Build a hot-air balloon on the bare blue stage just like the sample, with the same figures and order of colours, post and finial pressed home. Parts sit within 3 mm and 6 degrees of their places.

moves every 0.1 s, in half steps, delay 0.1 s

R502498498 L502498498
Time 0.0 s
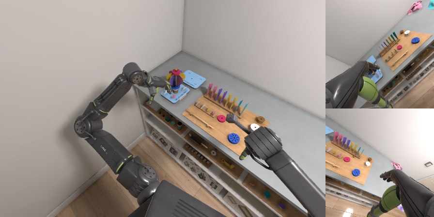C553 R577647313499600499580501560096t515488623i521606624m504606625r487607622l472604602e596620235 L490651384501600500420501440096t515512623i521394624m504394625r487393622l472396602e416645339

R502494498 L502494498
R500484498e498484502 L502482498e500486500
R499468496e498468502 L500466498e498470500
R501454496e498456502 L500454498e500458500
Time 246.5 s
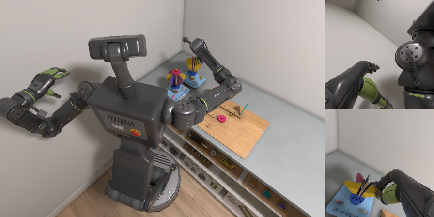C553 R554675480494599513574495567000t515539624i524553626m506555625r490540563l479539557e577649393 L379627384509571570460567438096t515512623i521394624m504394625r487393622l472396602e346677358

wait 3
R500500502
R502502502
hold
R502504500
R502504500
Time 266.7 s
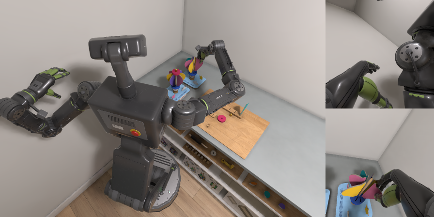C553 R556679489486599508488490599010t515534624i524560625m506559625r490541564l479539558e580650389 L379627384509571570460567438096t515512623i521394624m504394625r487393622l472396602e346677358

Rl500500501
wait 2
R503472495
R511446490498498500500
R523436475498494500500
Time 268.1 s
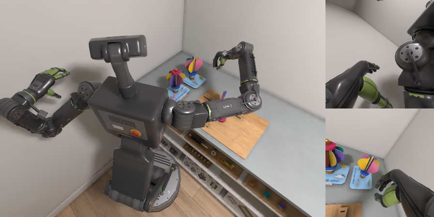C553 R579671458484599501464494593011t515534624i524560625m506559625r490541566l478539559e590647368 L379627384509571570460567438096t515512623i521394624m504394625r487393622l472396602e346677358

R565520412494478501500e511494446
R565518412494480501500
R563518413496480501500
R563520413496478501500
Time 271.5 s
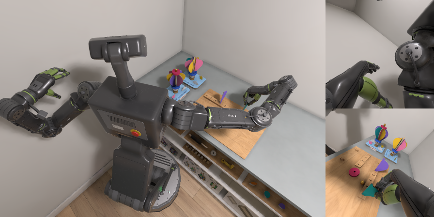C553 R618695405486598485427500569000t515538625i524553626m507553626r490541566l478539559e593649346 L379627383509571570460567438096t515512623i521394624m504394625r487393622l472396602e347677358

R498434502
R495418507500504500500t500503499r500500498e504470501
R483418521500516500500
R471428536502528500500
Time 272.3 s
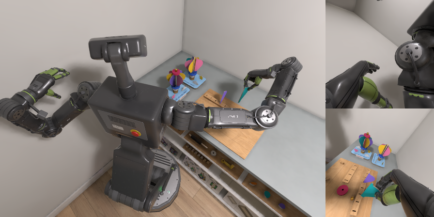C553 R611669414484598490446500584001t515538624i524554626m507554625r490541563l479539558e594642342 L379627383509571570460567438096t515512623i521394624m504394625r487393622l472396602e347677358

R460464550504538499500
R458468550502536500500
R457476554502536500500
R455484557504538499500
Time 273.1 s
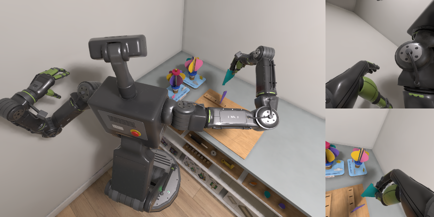C553 R592659436483599503499497600001t515538624i524554626m507554625r490541563l479539558e594641342 L379627383509571570460567438096t515512623i521394624m504394625r487393622l472396602e347677358

R454502559502538498500
R454504559502536500500
R456510559500536500500e495504555
R456514559500538498500e492504562
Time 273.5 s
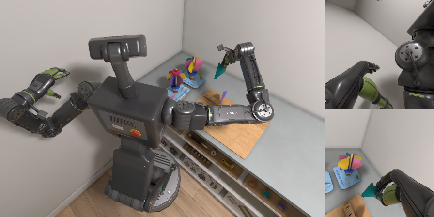C553 R582660449486599508526495597001t515538624i524554626m507554625r490541563l479539558e593643352 L379627384509571570460567438096t515512623i521394624m504394625r487393622l472396602e347677358

R454516559502538498500e487506570
R453518557502538498500
R451520557500536498500
R450522559500534498500
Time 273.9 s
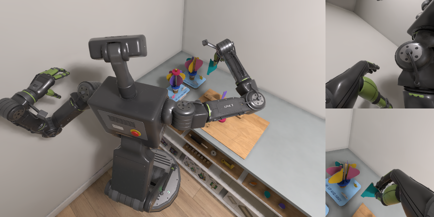C553 R573663461491599512551494586001t515538624i524554626m507554625r490541563l479539558e591644367 L379627384509571570460567438096t515512623i521394624m504394625r487393622l472396602e347677358

R450526559500526498500
R451528555500516500500
R456526544500508500500
R464522533
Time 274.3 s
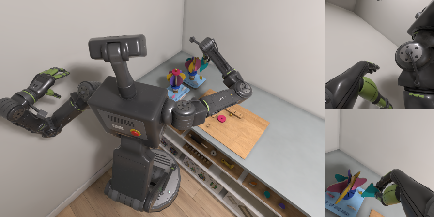C553 R562669474494599513567494574001t515538624i524554626m507554625r490541563l479539558e583646384 L379627384509571570460567438096t515512623i521394624m504394625r487393622l472396602e347677358

R480512519
hold
R500500500
hold
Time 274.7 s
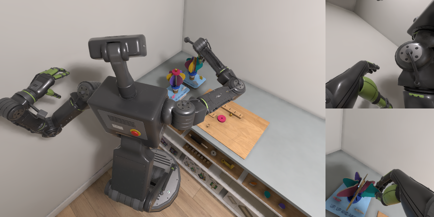C553 R556672478495599513568494573001t515538624i524554626m507554625r490541563l479539558e579647390 L379627384509571570460567437096t515512623i521394624m504394625r487393622l472396602e346677358

hold
hold
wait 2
R502498498
R504498497
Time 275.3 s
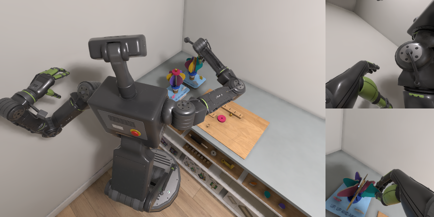C553 R556672478495599513568494573001t515538624i524554626m507554625r490541563l479539558e579648390 L379627384509571570460567438096t515512623i521394624m504394625r487393622l472396602e347677358

R504498497
hold
hold
R493508507
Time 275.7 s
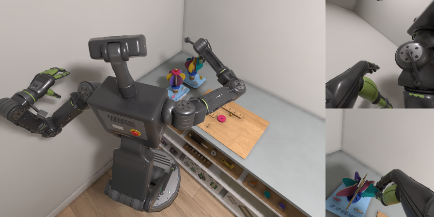C553 R557672478495599513568494573001t515538624i524554626m507554625r490541563l479539558e580648389 L379627384509571570460567438096t515512623i521394624m504394625r487393622l472396602e347677358

R488514514502500502500
R489510510
hold
hold
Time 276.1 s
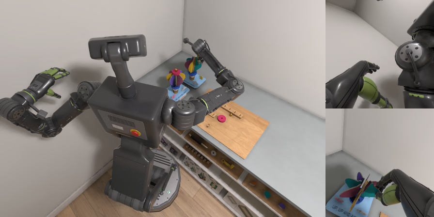C553 R555674480494599514568493573001t515538624i524554626m507554625r490541563l479539558e579649390 L379627384509571570460567438096t515512623i521394624m504394625r487393622l472396602e347677358

R502500500
hold
hold
hold
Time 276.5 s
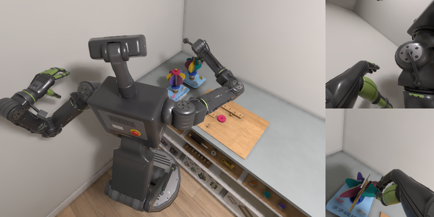C553 R555674480494599514568493573001t515538624i524554626m507554625r490541563l479539558e578649390 L379627384509571570460567438096t515512623i521394624m504394625r487393622l472396602e347677358

R500500500500498500500
hold
R500502500
hold
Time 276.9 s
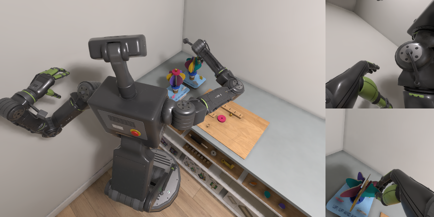C553 R555674480494599514567493574001t515538624i524554626m507554625r490541563l479539558e579649390 L379627384509571570460567438096t515512623i521394624m504394625r487393622l472396602e347677358

R502502500e502492500
R502502500
R502504500
R502504500
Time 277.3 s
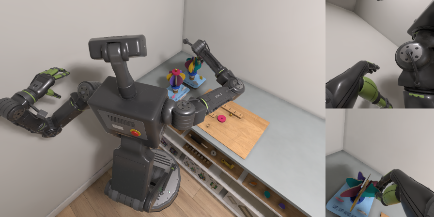C553 R555675480494599514567493574001t515538624i524554626m507554625r490541563l479539558e579648390 L379627384509571570460567437096t515512623i521394624m504394625r487393622l472396602e346677358

R502504500
hold
hold
hold
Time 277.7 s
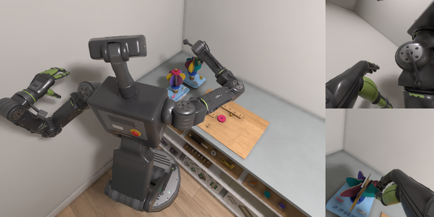C553 R555676480494599514567493574001t515538624i524554626m507554625r490541563l479539558e579649390 L379627384509571570460567438096t515512623i521394624m504394625r487393622l472396602e346677358

hold
R502508500
R502516500
R502514502500492500500
R505504505500480500500
R509500509500472500500
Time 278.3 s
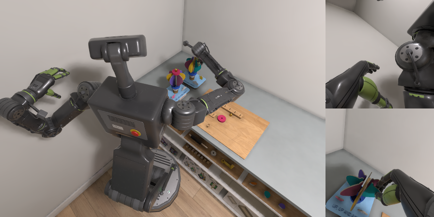C553 R555679480494599514565493575001t515538624i524554626m507554625r490541563l479539558e579650389 L379627384509571570460567438096t515512623i521394624m504394625r487393622l472396602e346677358

R510498511500468500500
R510498513502466500500
R508498513502464500500
R506500513500464500500
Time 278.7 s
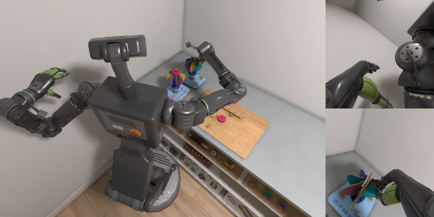C553 R556679482491599512546493588001t515538624i524554626m507554625r490541563l479539558e581650386 L379627384509571570460567438096t515512623i521394624m504394625r487393622l472396602e346677358

R506500513500464500500
R506498513502464500500
R504498514500464500500
R502500514500466500500
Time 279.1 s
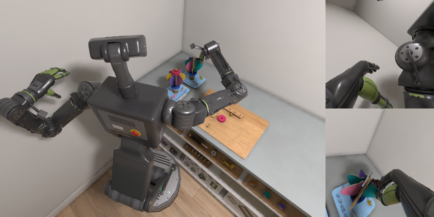C553 R557679485488599509521493598001t515538624i524554626m507554625r490541563l479539558e581650386 L379627384509571570460567438096t515512623i521394624m504394625r487393622l472396602e346677358

R502498514502466500500
R502498512502470500500
R501500510500478500500
R501498506500488500500
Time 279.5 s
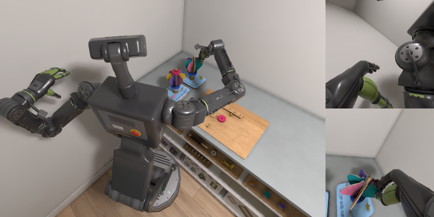C553 R558679488486599506496493600001t515538624i524554626m507554625r490541563l479539558e580650389 L379627384509571570460567438096t515512623i521394624m504394625r487393622l472396602e346677358

R500498500
hold
hold
Rt500502500r500500499l500500499
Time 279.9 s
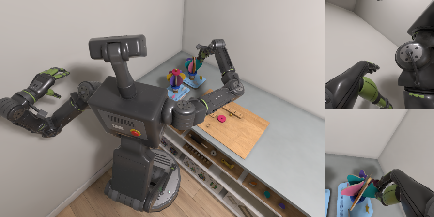C553 R557679489485599506491493599001t515538624i524554626m507554625r490541563l479539558e579650390 L379627384509571570460567438096t515512623i521394624m504394625r487393622l472396602e346677358

Rt500501500i500499500
Rt500499500i500501500m500501500r500500501l500500501
Rt500497500i500504500m500504500r500500501l500500501
Rt500496500i500505500m500505500
Ri500505500m500505500
Rt500499500r500500501l500500501
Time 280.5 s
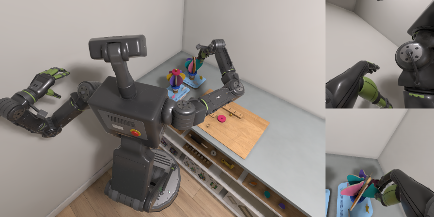C553 R557679489485599506491493599007t515536624i524557626m507557625r490541564l479539558e579650390 L379627384509571570460567438096t515512623i521394624m504394625r487393622l472396602e346677358

Rr500500502
Rl500500501
hold
Rt500499500l500500501
Ri500499500
hold
R502494500
R504474499e502482502
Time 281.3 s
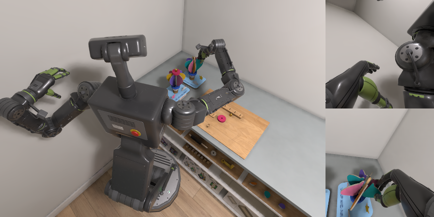C553 R557679489485599506491493599011t515534624i524560626m507560625r490541566l478539560e579650390 L379627384509571570460567438096t515512623i521394624m504394625r487393622l472396602e346677358

R507452495500498500500e504470501
R516442482500494500500
R526446466498490500500
R537476443496482501500
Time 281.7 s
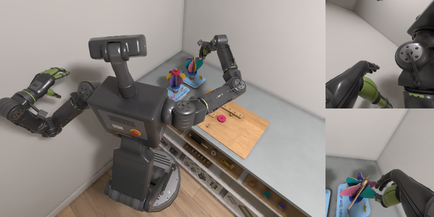C553 R559671487485599505489493599011t515533624i524559626m507560625r490541566l478539560e580646389 L379627384509571570460567438096t515512623i521394624m504394625r487393622l472396602e347677358

R544508423496474503500
R549526415496470503500
R549526413496468503500
R547526413496468503500
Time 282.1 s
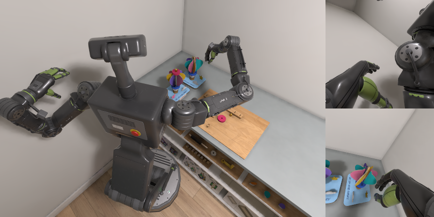C553 R568670472484599500473495596011t515533624i524559626m507560625r490541566l478539560e586647379 L379627384509571570460567438096t515512623i521394624m504394625r487393622l472396602e347677358

R545526415496468501500
R545526415496468501500
R545526415494468501500
R547526415494470501500
